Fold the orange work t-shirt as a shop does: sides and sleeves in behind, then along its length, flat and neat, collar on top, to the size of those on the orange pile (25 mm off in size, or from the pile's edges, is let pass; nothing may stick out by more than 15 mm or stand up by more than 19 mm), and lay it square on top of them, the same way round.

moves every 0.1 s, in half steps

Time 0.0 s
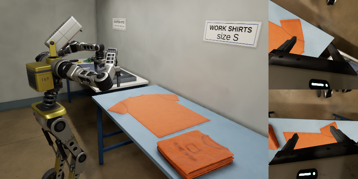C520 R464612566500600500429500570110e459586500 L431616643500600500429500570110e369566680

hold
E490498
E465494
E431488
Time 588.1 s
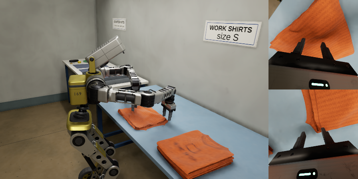C520 R561675566496600506454493589054e519613506 L503670590499600501532499595054e487610662

R497502508 L508500442500472498500
R497500508 L505502446500472500500
R497500508 L507502446502472500500
R497500508 L507504446502472500500
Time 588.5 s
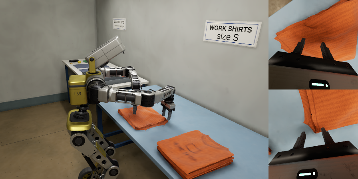C520 R560675568496600506454493589054e519613507 L504671578499600503511498599054e492611649

R497500508 L507504446502472500500e516496442
R497500508 L507504446502472500500
R497500508 L509504447502472500500
R497500508 L509506447502472498500
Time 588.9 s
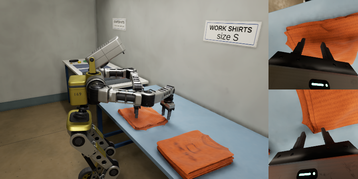C520 R560675569496600506454493589054e519613508 L506672567498600504489496599054e495611637

R497500506 L509508449502472498500
R497500506 L509510449502472500500
R497500506 L509510449502472500500
R497500506 L509512449502472500500
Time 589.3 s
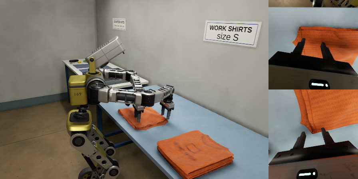C520 R559675571496600506454493589054e520613509 L508674555496600506468493595054e495613624

Re501492504 L511514449502472498500
R499500504 L511514451502472498500
L506508469500482500500
hold
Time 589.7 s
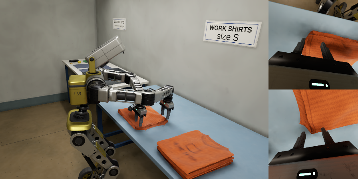C520 R559675571496600506454493589054e520612509 L509676547495600506453492588054e494615613

R500500500 L500500498
hold
R500500500500500498503 L500500500500500500503
R500504500 L500504500
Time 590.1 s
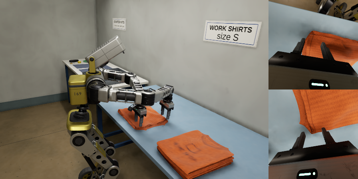C520 R559675571497600506454493589057e520612509 L509676547495600506453492588057e494615613

R500508500500500500500 L500508500502500500500
R500514500502500502500 L500510500502502500500
R500516502 L500512500502502500500
R500516502502500500500 L500514498
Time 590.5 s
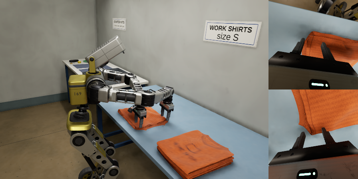C520 R559678572496600507454492588057e520614509 L509679547495600508454491588057e493616612

R500516502502500500500 L498514498502500500500
R500516500 L498514498
R500516502502500500500 L500514498502502500500
R500514502502500502500 L500512498
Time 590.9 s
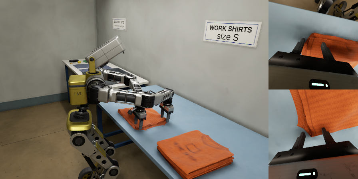C520 R559681572496600508454490588057e519616509 L509682546495599509455490589057e493618610

R500512500502500502500 L498508500502500500500
L500504500
R500502500
hold
L500500500
hold
